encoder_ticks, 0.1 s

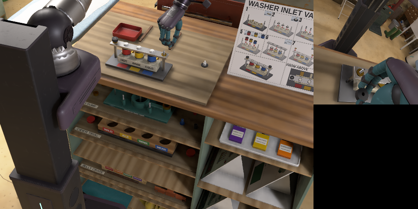R joints 2 86 -63 49 -122 -108 -17, 534 -216 1009, -1 -1 -100, -87 50 0, 16, tips 14 28 124, 24 60 125, 6 59 125, -10 43 56, -22 42 51. Torso joints 882. Base. Camera -699 -502 1856, 71 19 -68, 29 -96 3
2073,3030,1328,2601,658,817,1855,16,14,28,124,24,60,125,6,59,125,-10,43,56,-22,42,51,882,0,0,2048

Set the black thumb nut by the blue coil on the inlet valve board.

2146,3034,1380,2587,801,840,2141,1,15,43,120,22,53,123,6,51,122,-11,44,55,-21,41,51,882,0,0,2048
